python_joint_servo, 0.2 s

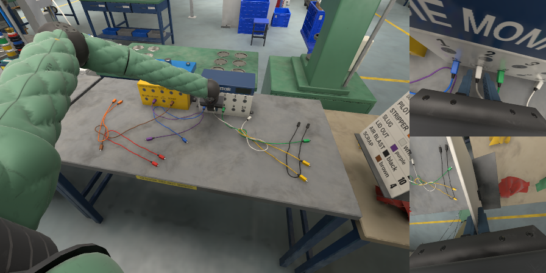R joints 106 66 -97 95 -72 93 22, 774 -478 380, -3 20 -98, 13 -97 -20, 4. L joints 96 40 -122 93 56 -49 81, 932 259 57, 53 7 -85, 13 -99 0, 25. Torso joints 769. Base. Head 19 45. Camera 143 24 670, 67 24 -71, 33 -94 -1
right.servo_j([1.853, 1.155, -1.692, 1.654, -1.261, 1.615, 0.383])
right.gripper.move(0.004)
left.servo_j([1.667, 0.691, -2.137, 1.617, 0.972, -0.853, 1.409])
left.gripper.move(0.025)
torso.move(0.769)
base.move(0.000, 0.000, 0.000)
head.move(0.340, 0.777)

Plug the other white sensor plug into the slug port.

right.servo_j([1.854, 1.155, -1.690, 1.651, -1.254, 1.617, 0.381])
right.gripper.move(0.000)
left.servo_j([1.685, 0.687, -2.128, 1.644, 0.968, -0.870, 1.396])
